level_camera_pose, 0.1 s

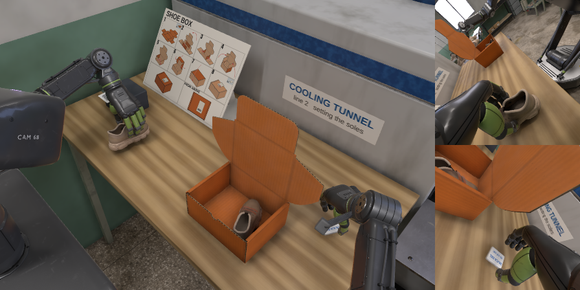R 289 726 526, 15 98 11, -27 -7 96, 54, tips 15 12 125, 21 81 125, 4 81 125, -12 81 121, -28 84 109. L -285 713 853, 0 100 0, -72 0 70, 37, tips 16 -18 124, 21 -70 125, 4 -71 125, -12 -69 122, -27 -68 109. Base. Camera 770, 0 67 74, 100 0 0
R572681381515598511473493596054t500500500i500500500m500500500r500500500l500500500 L429678463500600500428500570037t500500500i500500500m500500500r500500500l500500500 B500500500

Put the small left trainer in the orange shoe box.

R572681381515598511473493596053t500501500 L431666460500600500428500570023t501480495i499510498m500506498r500503499
